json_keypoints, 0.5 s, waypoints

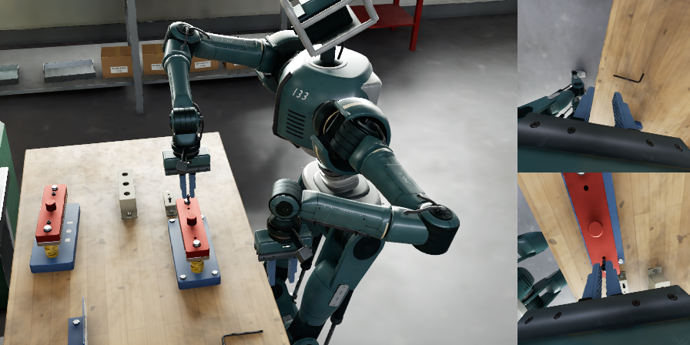R 408 53 153, 0 0 -100, 99 -11 0, 8. L 297 429 168, 0 -1 -100, 99 -11 0, 32. Base. Camera 703 1416 1154, -28 -78 -56, -95 32 2
{"right": {"points": [408.5, 52.8, 273.2, 394.2, 54.0, 153.2, 422.4, 51.0, 153.2]}, "left": {"points": [297.2, 429.6, 287.8, 322.3, 426.0, 167.7, 271.0, 431.4, 167.9]}, "base": [0.0, 0.0, 0.000]}

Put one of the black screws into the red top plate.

{"right": {"points": [408.1, 52.9, 254.0, 398.3, 53.4, 133.9, 418.6, 51.2, 134.0]}, "left": {"points": [298.2, 428.7, 287.8, 322.7, 426.3, 167.5, 271.3, 431.3, 168.0]}, "base": [-0.4, -0.2, 0.000]}
